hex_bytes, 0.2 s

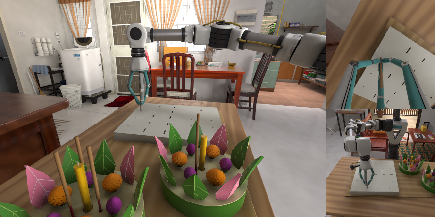R -107 241 732, 0 100 0, 98 0 -19, 4, tips 0 -8 200, 7 4 200, -7 4 200. Camera 1105, 0 35 94, 100 0 0

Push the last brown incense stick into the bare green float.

800800800800800800FFF8008237F07D77E77F08297DA7F0
